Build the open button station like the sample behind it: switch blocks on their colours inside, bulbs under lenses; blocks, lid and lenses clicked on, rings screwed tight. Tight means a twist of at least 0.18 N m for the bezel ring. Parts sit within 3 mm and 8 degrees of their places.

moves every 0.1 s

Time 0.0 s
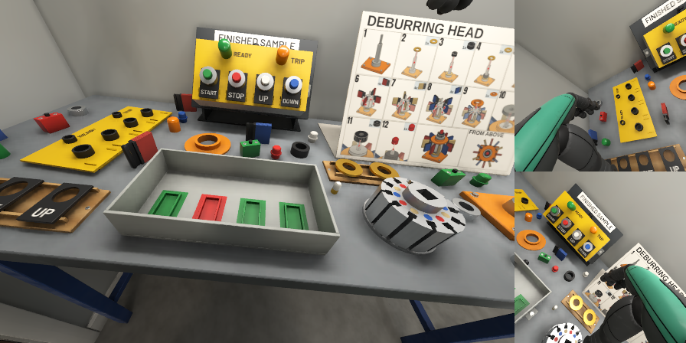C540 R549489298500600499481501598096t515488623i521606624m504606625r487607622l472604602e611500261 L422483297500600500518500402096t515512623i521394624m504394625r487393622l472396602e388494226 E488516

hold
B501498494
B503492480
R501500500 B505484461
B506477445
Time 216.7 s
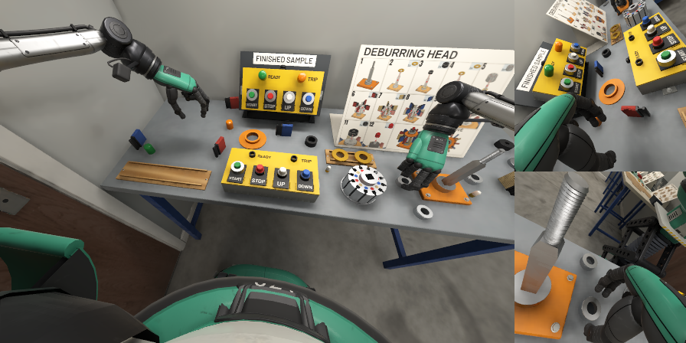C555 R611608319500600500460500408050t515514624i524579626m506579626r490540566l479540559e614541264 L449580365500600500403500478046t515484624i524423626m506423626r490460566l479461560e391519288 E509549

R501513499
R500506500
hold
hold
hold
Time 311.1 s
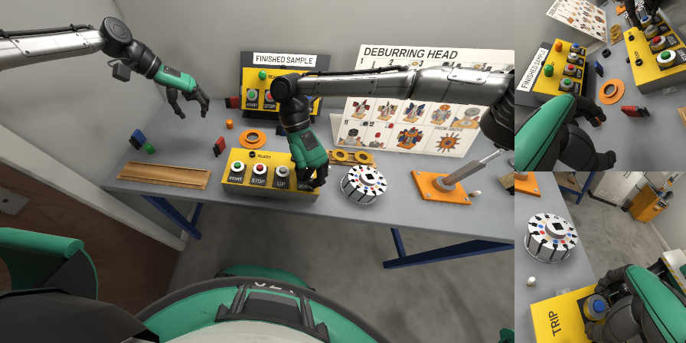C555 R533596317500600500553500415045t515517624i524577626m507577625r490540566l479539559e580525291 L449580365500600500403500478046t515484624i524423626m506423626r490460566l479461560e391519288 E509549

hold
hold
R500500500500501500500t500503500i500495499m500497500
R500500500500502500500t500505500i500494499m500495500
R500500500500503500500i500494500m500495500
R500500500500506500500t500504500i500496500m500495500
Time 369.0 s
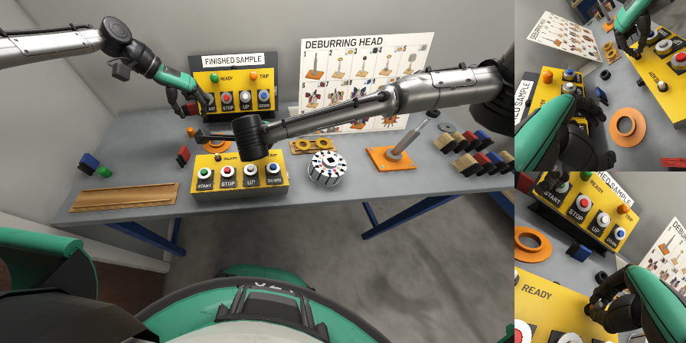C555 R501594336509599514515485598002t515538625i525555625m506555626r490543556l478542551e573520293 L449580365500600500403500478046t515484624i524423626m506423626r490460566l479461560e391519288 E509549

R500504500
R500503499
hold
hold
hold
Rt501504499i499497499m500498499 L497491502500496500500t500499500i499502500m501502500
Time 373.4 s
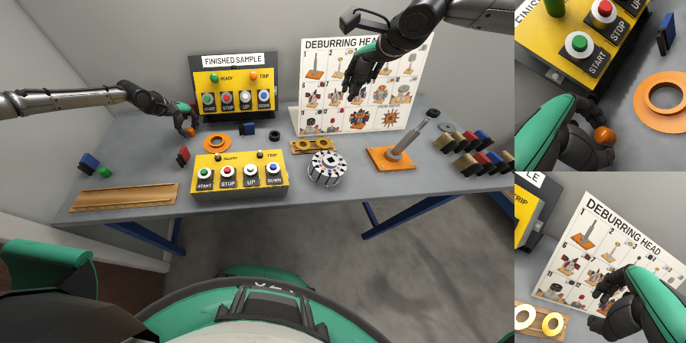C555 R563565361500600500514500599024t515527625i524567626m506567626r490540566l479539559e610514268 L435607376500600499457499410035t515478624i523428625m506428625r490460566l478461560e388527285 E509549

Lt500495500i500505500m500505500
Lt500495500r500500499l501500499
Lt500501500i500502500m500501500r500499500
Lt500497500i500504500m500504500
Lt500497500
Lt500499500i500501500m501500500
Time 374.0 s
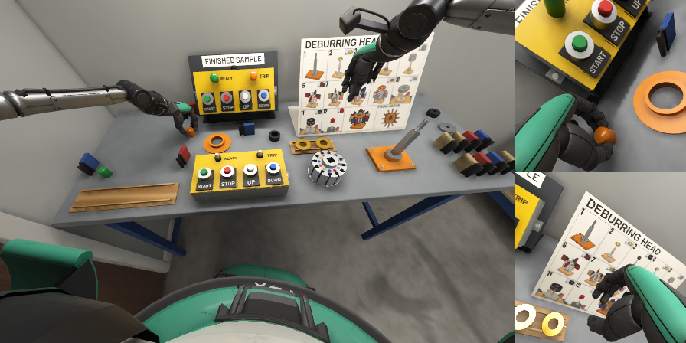C555 R563565361500600500514500599024t515527625i524567626m506567626r490540566l479539559e610514268 L435607376500600499457499410022t515472624i524435626m506435625r490459566l479461559e388527285 E509549

Lt500494498i500503499m500501499r500500499l500500499
Lt501488497i499505498m500504498r500500497l500500497
Lt501486496i499507498m500506498
Li499507498r500500497
L500494499t501486496i499509498m500507498r500500497l501499498
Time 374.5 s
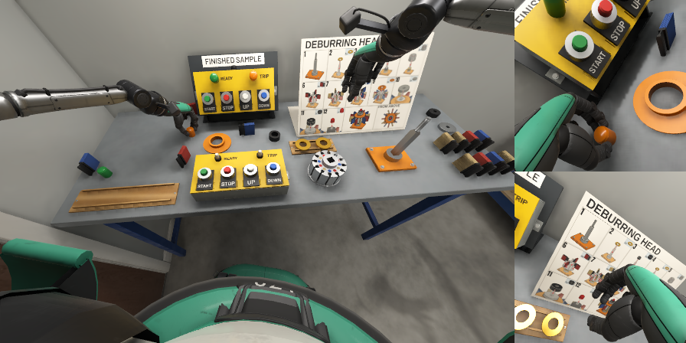C555 R563565361500600500514500599024t515527625i524567626m506567626r490540566l479539559e610514268 L435607376500600499457499410019t515470624i524436625m506435625r490459563l479461557e388527285 E509549

L499483497l501499498
L499470487r500500497l501499498
L499461473t502485496r500500497l500500498
L508460461l500500498
L522464456r500499497l500500498
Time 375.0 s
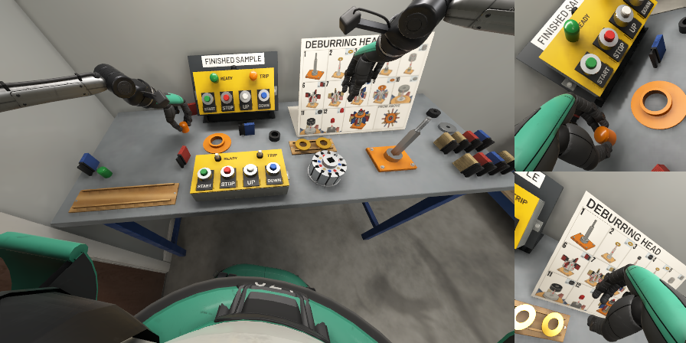C555 R563565361500600500514500599024t515527625i524567626m506567626r490540566l479539559e610514268 L436593367500600500457500410019t515470624i524436625m506436625r490459559l479460553e381525275 E509549

L538471458500500500500
L549478463
L556486468r500499498l500499499e506491512
L559490472e513486522
L561494475e520485530
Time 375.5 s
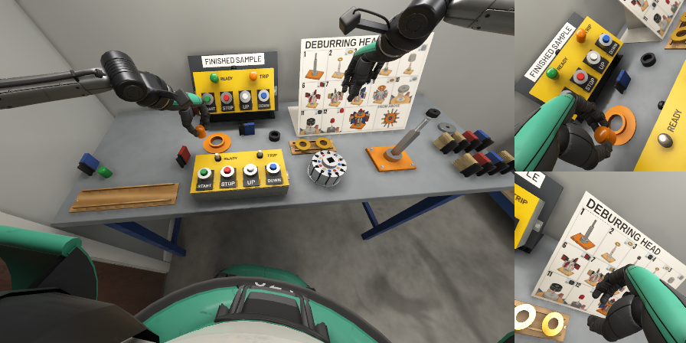C555 R563565361500600500514500599024t515527625i524567626m506567626r490540566l479539559e610514268 L459583349500600500457500410019t515470624i524436625m506436625r490458556l479459551e382523275 E509549

L562497478e525485536
L563499480e531487540
L563499483500500499500e538487540
L559500484e541489538
L552500487e540491532
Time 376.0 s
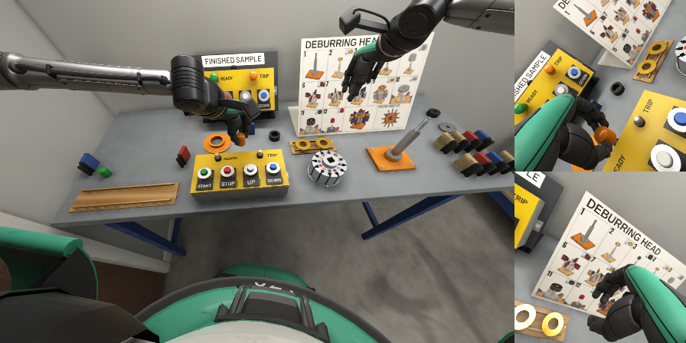C555 R563565361500600500514500599024t515527625i524567626m506567626r490540566l479539559e610514268 L490582339500600500457500410019t515470624i524436625m506436625r490458556l478459551e398516294 E509549

L539502490
L522508495
L509509498
L502506499
hold
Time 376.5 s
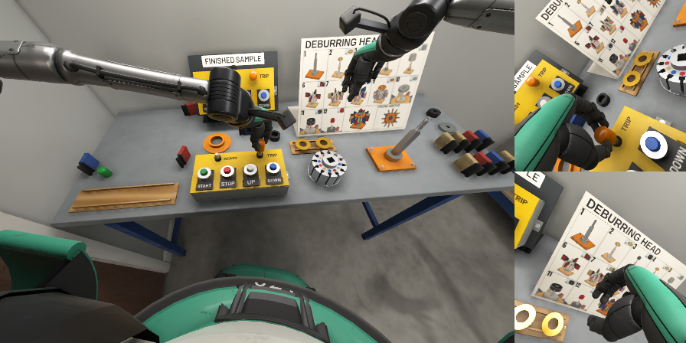C555 R563565361500600500514500599024t515527625i524567626m506567626r490540566l479539559e610514268 L501585336500600500457500410019t515470624i524436625m506436625r490458556l478459551e408516301 E509549

hold
hold
L499505500500500499500
L498511500501500498500
L498513500
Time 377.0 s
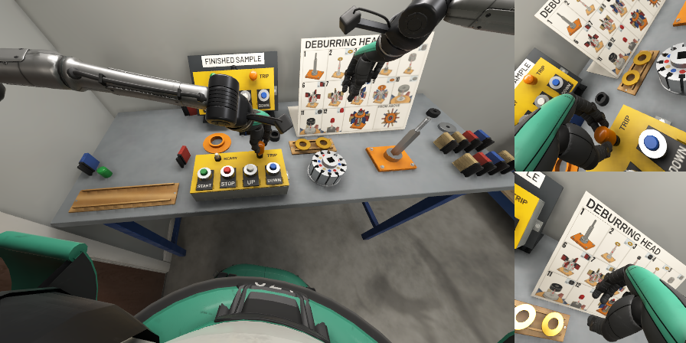C555 R563565361500600500514500599024t515527625i524567626m506567626r490540566l479539559e610514268 L501588336502600500457501410019t515470624i524436625m506436625r490458556l478459551e407517301 E509549

L499511500
L500506500
hold
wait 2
L500502500
L500505500
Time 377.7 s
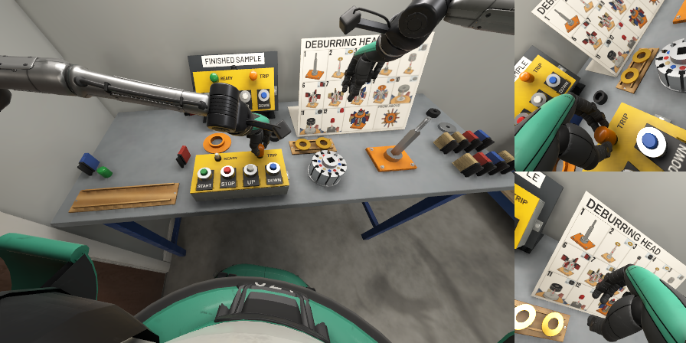C555 R563565361500600500514500599024t515527625i524567626m506567626r490540566l479539559e610514268 L501590337502600501457501410019t515470624i524436625m506436625r490458556l478459551e407519301 E509549

L500507500
L500507500
hold
hold
hold
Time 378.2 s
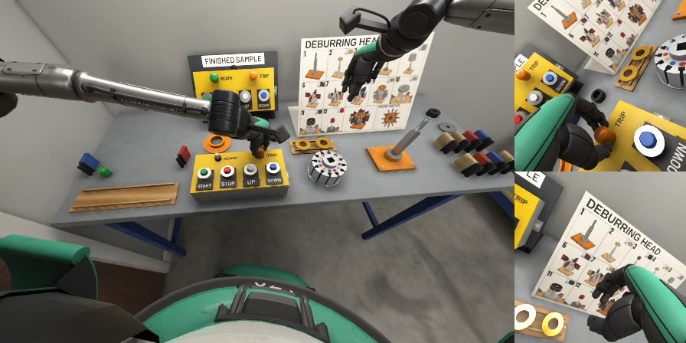C555 R563565361500600500514500599024t515527625i524567626m506567626r490540566l479539559e610514268 L501593337502600501457501410019t515470624i524436625m506436625r490458556l478459551e408520302 E509549

L500502500t504473489i497516494m499513494r499499501
L500504500t506458477i496524489m499521489l500500501
L500506500t507453472i496527488m499523488l500499500
L500509499t507452471i496528487m498524488r500500499e504501502
L500512499
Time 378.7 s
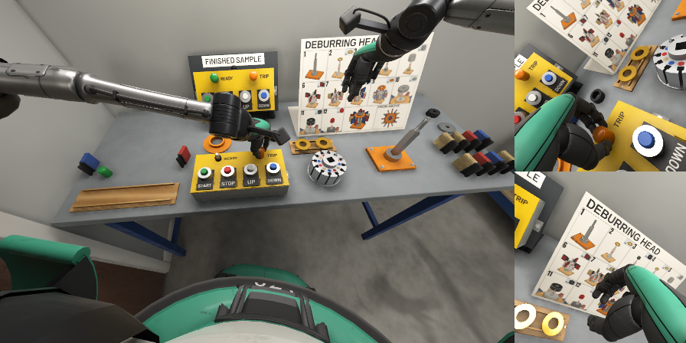C555 R563565362500600500514500599024t515527625i524567626m506567626r490540566l479539559e610514268 L501594337502600501457502410016t516468623i522436625m503438624r490457557l478458551e408520302 E509549

L499515500t507454473m503522489
L499516500t506456475i497525490m501521490r500499499
L499517500t505460479i497522491m501519491
Lt504463482i499521492m501517492
Lt503463483i502520493m497516493
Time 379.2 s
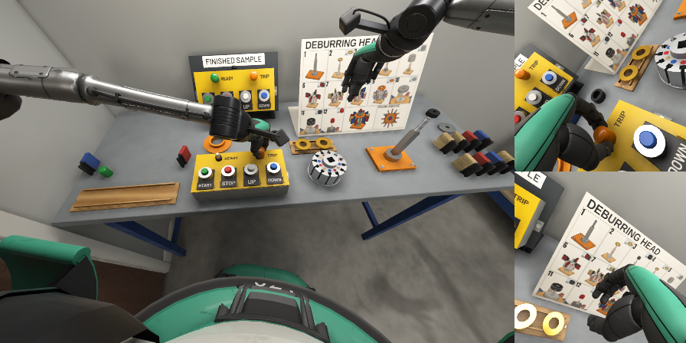C555 R563565362500600500514500599024t515527625i524567626m506567626r490540566l479539559e610514269 L501595338503600502457503410018t517470624i522437625m507437624r490457556l478458551e408521303 E509549

Lt503464484i499519493m497515494
Li498518493
Lt503465485i497517494
L499513499t504463483i497518493m500515494
L499516499
L499517499
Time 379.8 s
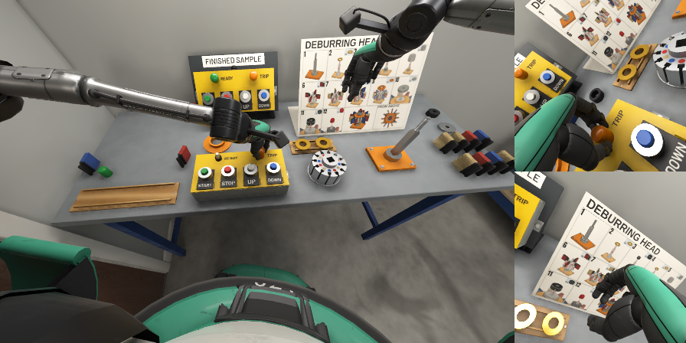C555 R563565362500600500514500599024t515527625i524567626m506567626r490540566l479539559e610514269 L501596337503600502457503410017t515470624i523438625m504438623r490457556l478458551e408521303 E509549

L499517499t505461481i498520492m501516493
Lt505460480m501517493
Li497520492
hold
L499514499
L499510499
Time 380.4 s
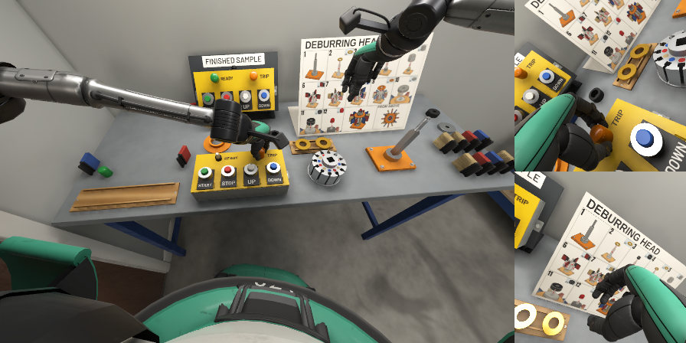C555 R563565362500600500514500599024t515527625i524567626m506567626r490540566l479539559e610514269 L501596337503600502457503410017t516470624i523438625m505438623r490457556l478458551e409522303 E509549

L499505499
L499501499
L499498499
Lt505461481i498520492
Lt504462482
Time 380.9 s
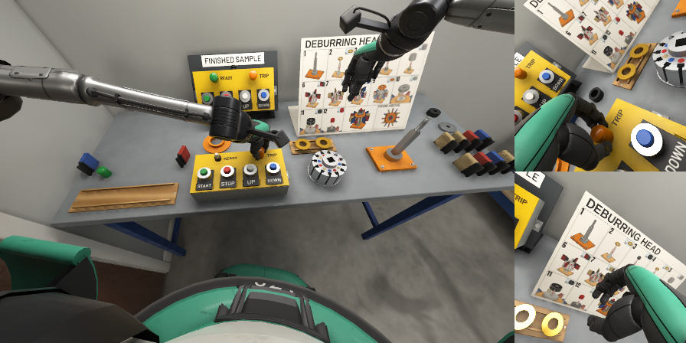C555 R563565361500600500514500599024t515527625i524567626m506567626r490540566l479539559e610514268 L501595336502600501457502410017t516469624i523437625m505437624r490457556l478458551e408521302 E509549

Lt504464483i498519492m500517492
L500500500t504465484i497518493m500516492
Lt504467485m500515493
L500499500499500500500t503468487i497517494
hold
L500498500
Lt503469487i498516494m500514494
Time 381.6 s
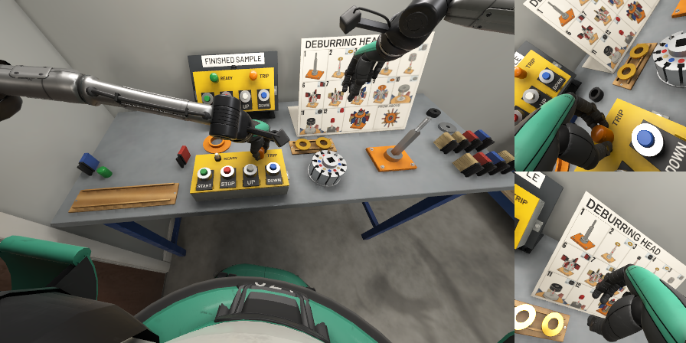C555 R563565361500600500514500599024t515527625i524567626m506567626r490540566l479539559e610514268 L501595336502600500457501410017t516470624i523437625m506437624r490457556l478458551e408521302 E509549

Lt503470487m500513494
Lt503471488i498515494
Lt503472489i497514495m500513495
Lt502478492i498511496m500510496
Lt500492498i499504499m500503499
L500500500t500501500i500499500m500499500
Lt500501500i500499500
Lt500501500i500498500m500498500
Lt500501500i500498500m500497500
Lt500506499i500494500m500493500r500501501l500501501
Lt499510500i499491500m500490501r500500503l500500503
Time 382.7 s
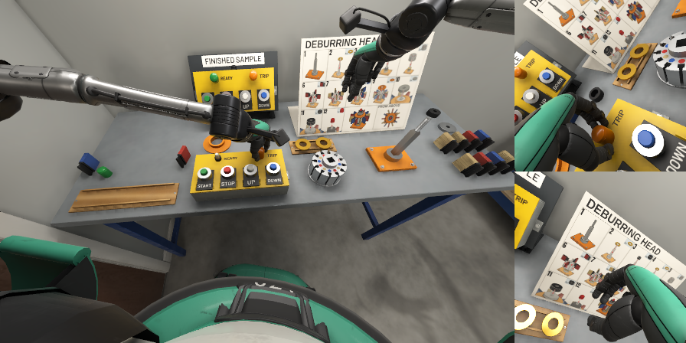C555 R563565361500600500514500599024t515527625i524567626m506567626r490540566l479539559e610514268 L501595337502600500457501410028t516475624i525432625m506431624r490457556l478458551e408521302 E509549

Lt499507500i499493500m500493501r500501504l500501504
Lr500502507l501502506
L500498499
L500487499r500500503l500501502
L496475500500501500500r500500502l500500502e492485493
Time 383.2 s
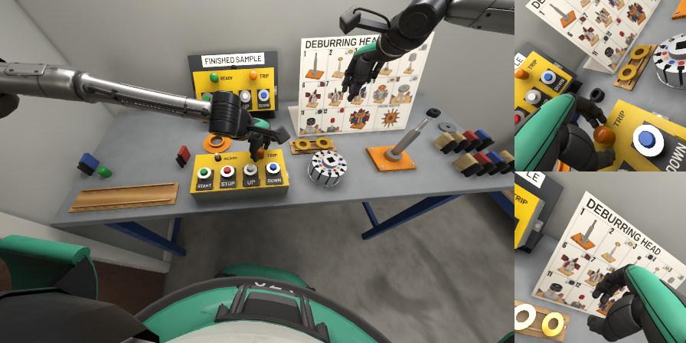C555 R563565361500600500514500599024t515527625i524567626m506567626r490540566l479539559e610514268 L501592336502600500457501410040t515481624i524427625m506426625r490459563l478460558e408520302 E509549

L477472500500508500500t500499500r500500502
L455477498499516499500r500501502
L440487495498523499500
L438492496498526498500r500501501
L441497497498527499500
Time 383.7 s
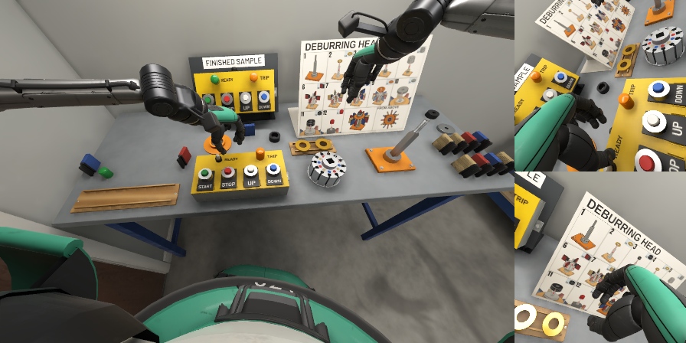C555 R563566362500600500514500599024t515527625i524567626m506567626r490540566l479539559e610515268 L478585336503600498430501428039t515480624i524427625m506426625r490460566l478460559e387520283 E509549

L445499498498528499500
L446500497498530499500
L444500497497532499500
L441500497497535500500
L438500497496539500500
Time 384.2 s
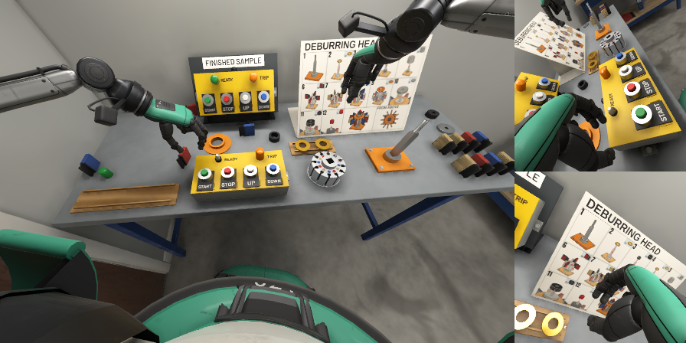C555 R563566362500600500514500599024t515527625i524567626m506567626r490540566l479539559e610515268 L449584334502600494403500474039t515480624i524427625m506426625r490460566l478460559e377527266 E509549

L435501497496542500500
L433500497495544500500
L433500496495544501500
L433500496496543502500e510493522
L432501496496542502500e511493522
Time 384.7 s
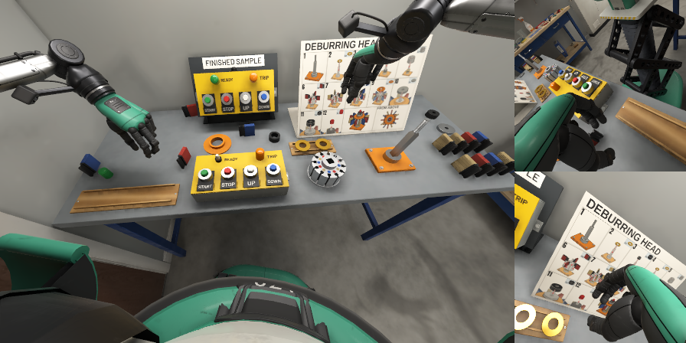C555 R563566362500600500514500599024t515527625i524567626m506567626r490540566l479539559e610515268 L416585332495599490411500545039t515480624i524427625m506426625r490460566l478460559e379527272 E509549

L432502496496540503500e510494518
L432505495496538503500e509499515
L433509496497535504500e507500512
L436513496498532503500e505502508
L446522495498526503500e504504506
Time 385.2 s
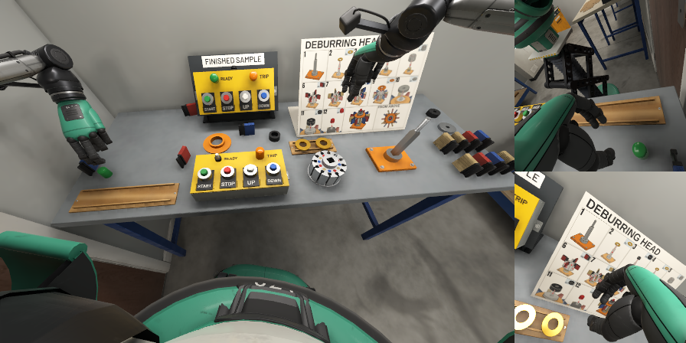C555 R563565361500600500514500599024t515527625i524567626m506567626r490540566l479539559e610514268 L383588330487599493452500587039t515480624i524427625m506426625r490460566l478460559e383525277 E509549

L458527496498520503500e504506506
L475528498499513503500e504505507
L488525499499508502500
L497515500
L500506500
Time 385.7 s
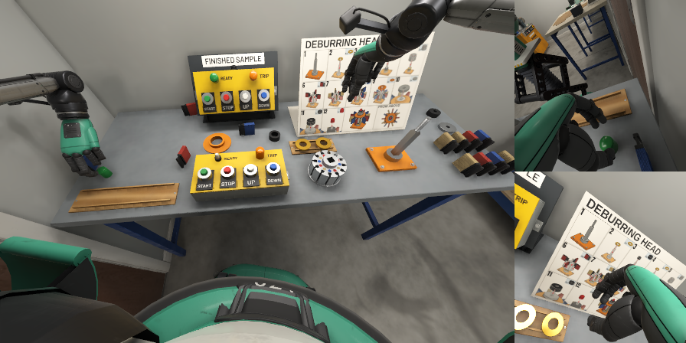C555 R563565361500600500514500599024t515527625i524567626m506567626r490540566l479539559e610514268 L374599330484598494467500594039t515480624i524427625m506426625r490460566l478460559e384527280 E509549

hold
hold
hold
L502508503500500501500
L504515505
L504519505
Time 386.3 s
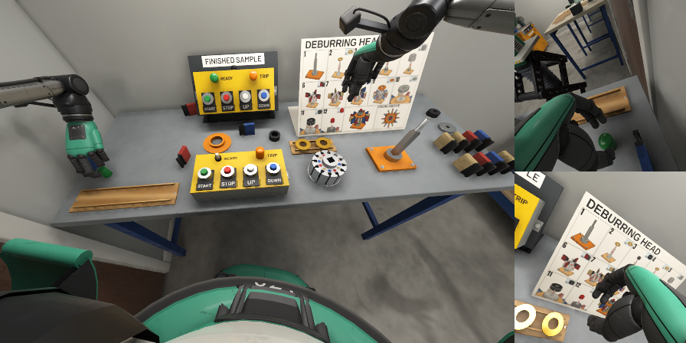C555 R563565361500600500514500599024t515527625i524567626m506567626r490540566l479539559e610514268 L375603331483598494467500594039t515480624i524427625m506426625r490460566l478460559e386528282 E509549

L502516502
L500510500501500500500
hold
hold
hold
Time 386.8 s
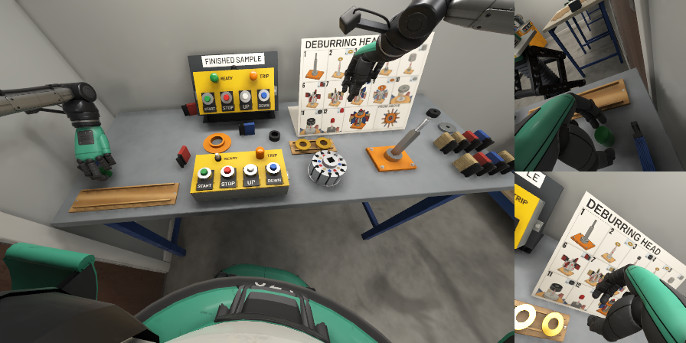C555 R563565361500600500514500599024t515527625i524567626m506567626r490540566l479539559e610514268 L376607331483598494466499594039t515480624i524427625m506426625r490460566l478460559e387530283 E509549

hold
Lt500494500i500506500m501506500
Lt500489500i500511500m501511500
Lt500496499i500502499m500502499
Lt500499500i500501500m500501500
Lt500497500i500503500m500504500
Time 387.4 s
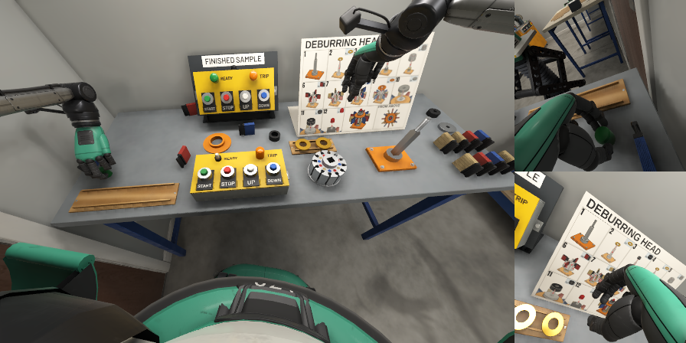C555 R563565361500600500514500599024t515527625i524567626m506567626r490540566l479539559e610514268 L376607331483598494466499594027t515474624i524432625m506431625r490460566l478460559e386530283 E509549

Lt500496500i500504500m500504500
Lt501489497i499506498m500506498r500500497l501500498
Lt500499500i500501500m500501500r500499500l501501501
Lt500494499i500503500m500504499r500500499l501500500
Lt501488497i499507499m499507498r500499498l500500498
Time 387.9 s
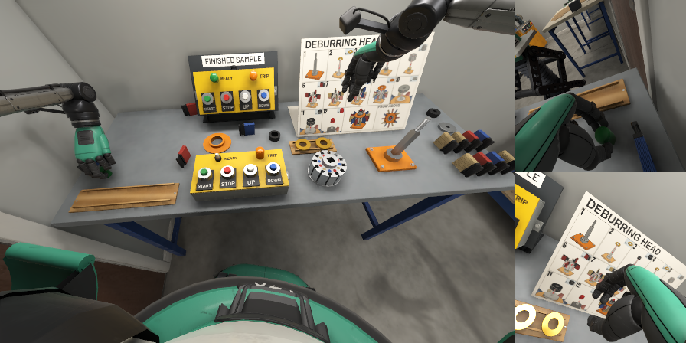C555 R563565361500600500514500599024t515527625i524567626m506567626r490540566l479539559e610514268 L376607331483598494466499594022t515472624i524435625m507435625r490460565l479461559e386530283 E509549

Lt501483495i499509498m499509497r500500497l501500497
Lr500500497l501500497
L501493500t501483495i499509497m500509497r500500497l501499498
L501482500l500500498
L508469500r500500497l500500498
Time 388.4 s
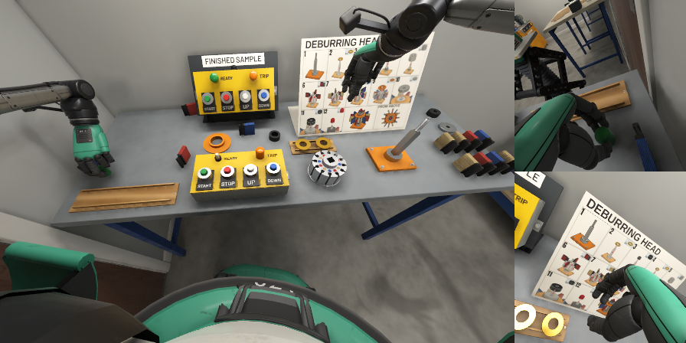C555 R563565361500600500514500599024t515527625i524567626m506567626r490540566l479539559e610514268 L376604331483598494467499594019t515470624i524437625m506436625r490460561l479460555e386529282 E509549

L520459501t502483495l500500498
L535457502r500499497l500499498e496486493
L548463502e500487499
L557474503e505490506
R500499500 L562482503r499499498l500499498e508492510
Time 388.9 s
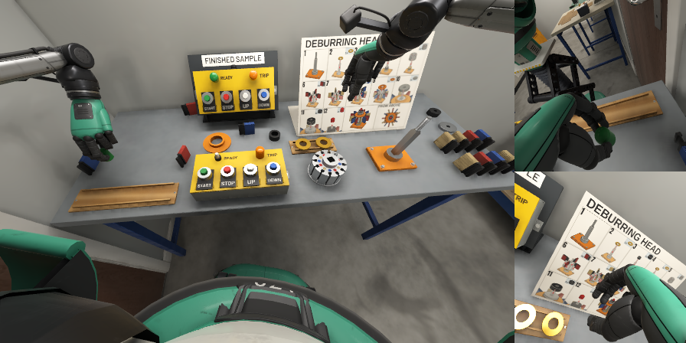C555 R563565361500600500514500599024t515527625i524567626m506567626r490540566l479539559e610514268 L394586332482598495467499594019t515470624i524437625m506436625r490459558l479459552e385523280 E509549

L564489503e512493515
L565493503e515493518
L566497503r500498499
L566499503
L566500503
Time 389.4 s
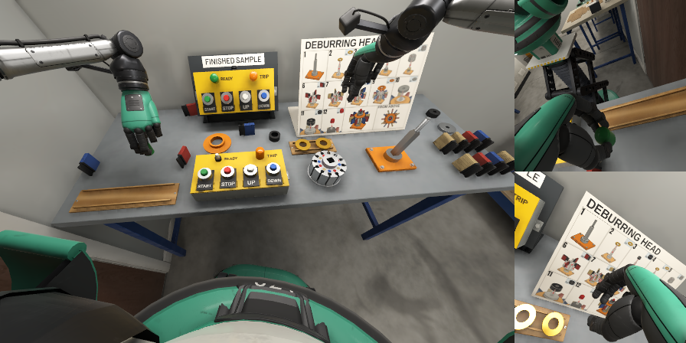C555 R563565361500600500514500599024t515527625i524567626m506567626r490540566l479539559e610514268 L426582333482598494467499594019t515470624i524437625m506436625r490457556l478459551e393521290 E509549

L566501503e529496526
L566501503e532497526
L566501503e535497525
L561501503e535501523
L554501502e533500519
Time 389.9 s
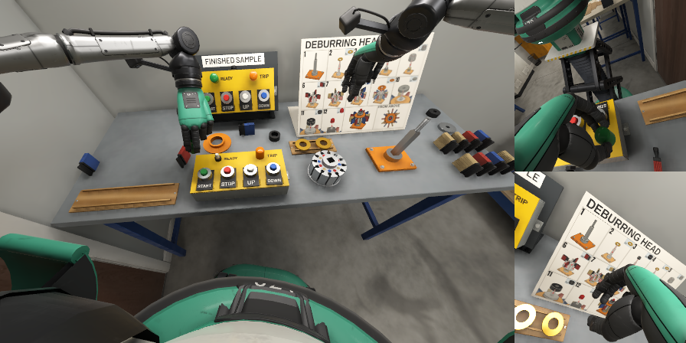C555 R563565361500600500514500599024t515527625i524567626m506567626r490540566l479539559e610514268 L457582334482598494467500594019t515470624i524437625m506436625r490457556l478459551e408519302 E509549

L540504501e526502514
L524510501e516504508
L511511501
L503507500
hold
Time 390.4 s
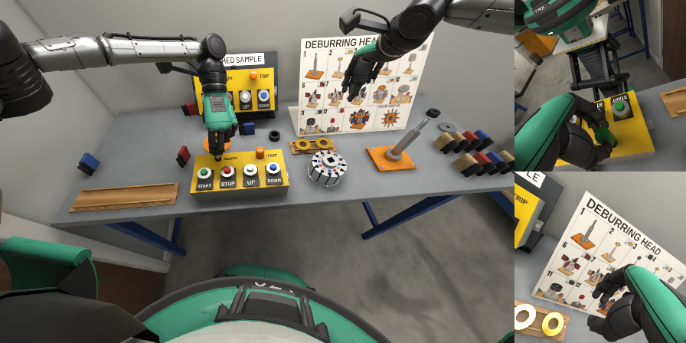C555 R563565361500600500514500599024t515527625i524567626m506567626r490540566l479539559e610514268 L469586335482598494467500594019t515470624i524437625m506436625r490457556l478459551e416521306 E509549

hold
hold
L500504499500500498500
L500509498501500496500
L500511498
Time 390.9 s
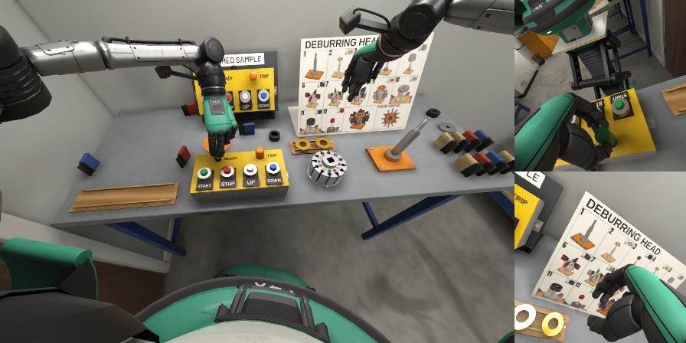C555 R563565361500600500514500599024t515527625i524567626m506567626r490540566l479539559e610514268 L469588335486599495466500594019t515470624i524437625m506436625r490457556l478459551e415522306 E509549

L500509499
L500505499
hold
hold
L500500500
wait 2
L500501500t503483495
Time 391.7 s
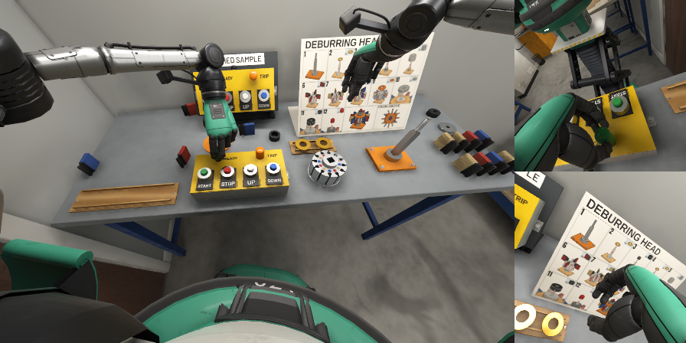C555 R563565361500600500514500599024t515527625i524567626m506567626r490540566l479539559e610514268 L469590334486599495467500594019t515470624i524437625m506436625r490457556l478459551e415523306 E509549

L500502500
L500504500
L500505500
L500506500
L500505500
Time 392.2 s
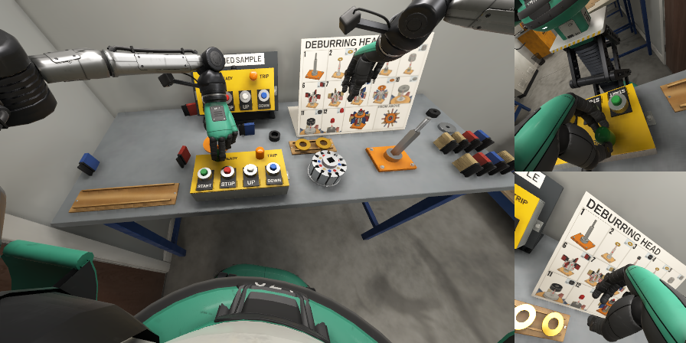C555 R563565361500600500514500599024t515527625i524567626m506567626r490540566l479539559e610514268 L469592335486599495467500594019t516471624i524437625m506437625r490457556l478459551e415524306 E509549

hold
hold
hold
L500502500t503472489i497514495m500513494r500501501l500500501
L500504500t505459479i496521491m499520490
L500507500t506457477i496522490m499521489
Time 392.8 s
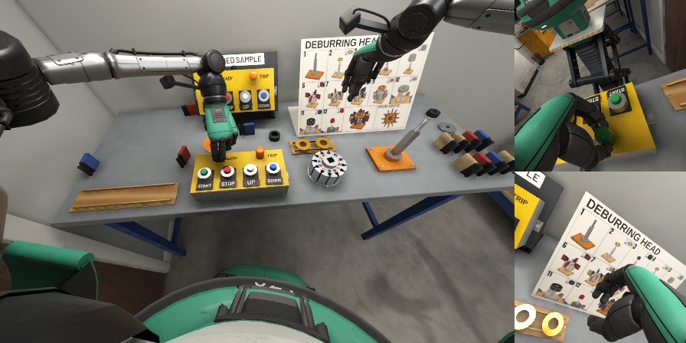C555 R563565361500600500514500599024t515527625i524567626m506567626r490540566l479539559e610514268 L469593335486599495467500594017t516469624i523437625m506437625r490458557l478459551e415524306 E509549

L499509499t506457477i497523490r500499500
L499512499t505457476m498522489r500499499e502501501
L498515500t504458478i496521491m496520490l500500499
L497516500t503462482i494517494m494519492
L497516500499500500500t504466485i494515495m494517493
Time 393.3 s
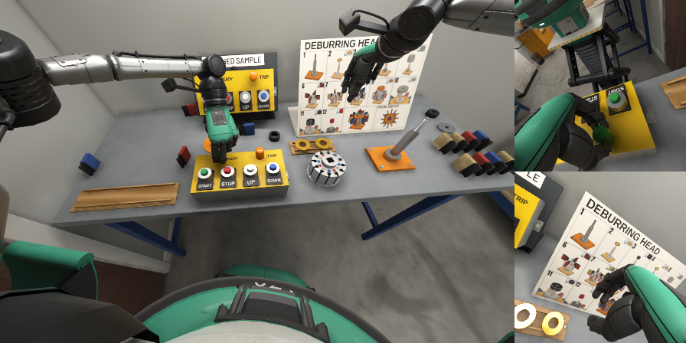C555 R563565362500600500514500599024t515527625i524567626m506567626r490540566l479539559e610514269 L469595335486599495467500594017t514469624i524438625m505437625r490457556l478459551e416525307 E509549

L498514500t505468486i497515495m499516493
Lt505469487m501515494
Li497515495
Lt504467486i497516494
hold
L498513500
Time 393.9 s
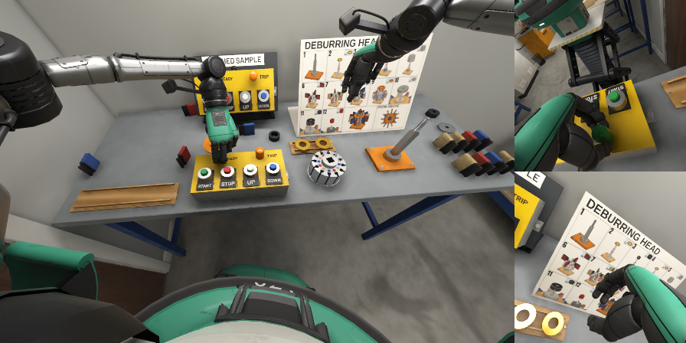C555 R563565362500600500514500599024t515527625i524567626m506567626r490540566l479539559e610514269 L469596335487599494467501594017t515470624i524438625m505437624r490457556l478459551e416525307 E509549

L498516499t504466485i497517494m500516493
L498518499
hold
Lt504464484
hold
Lt504463483i496517493m500516493
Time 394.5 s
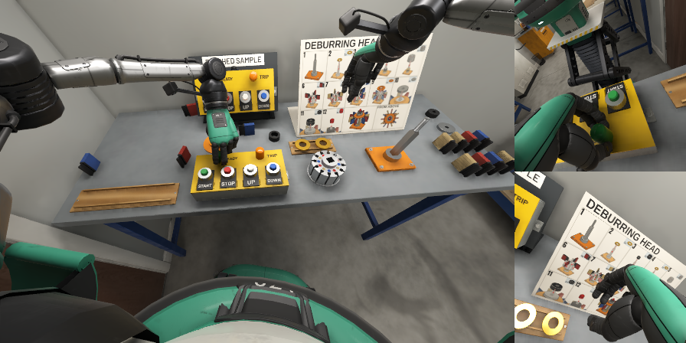C555 R563565362500600500514500599024t515527625i524567626m506567626r490540566l479539559e610514269 L469597335487599495467501594017t516470624i525438625m505438623r490457556l478459551e416526307 E509549

L497513500
L498509500
L499505500t504462482i497519493m500517493
L499501500t505460480m500518492
L499499500i497520492
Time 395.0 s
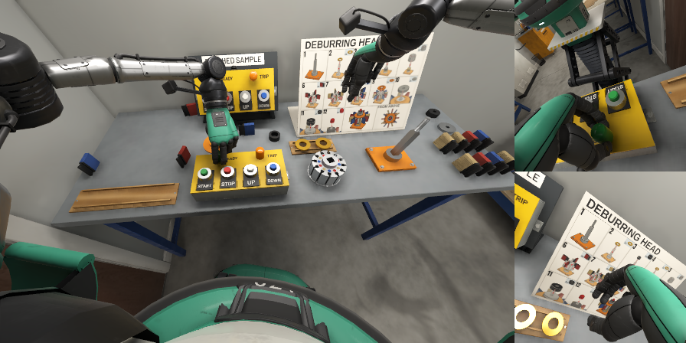C555 R563565361500600500514500599024t515527625i524567626m506567626r490540566l479539559e610514268 L469596335487599494467501594017t515469624i525438625m505437624r490457556l478459551e416525306 E509549

L499499500t505461481
Lt505463483i496519493
Lt505465484i495518493m499518492
Lt505467486i495517494m499517493
Lt505469487i496516494m500516493
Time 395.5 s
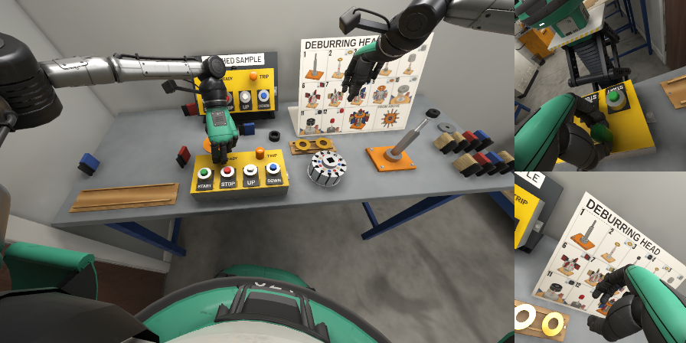C555 R563565361500600500514500599024t515527625i524567626m506567626r490540566l479539559e610514268 L469596335486599494467501594017t515469624i524437625m504438624r490457556l478459551e416525306 E509549

L500502500t504471488i497515494m501514494
L500503500t503472489i497515495
L499506500m500513495
L499510500t503471488m500513494
L499513500t503470488i497516494m500514494
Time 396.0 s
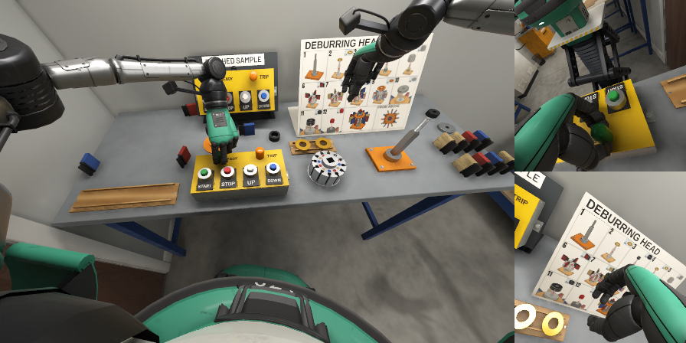C555 R563565362500600500514500599024t515527625i524567626m506567626r490540566l479539559e610514268 L469597335487599494467501594017t516470624i524437625m505438624r490457556l478459551e416526307 E509549

L499516500t503469487
L498518500t503466485i497518494m501516494
L498520500t504462482i497519493m501517493
L497521500t504460480i497520492m500518492
hold
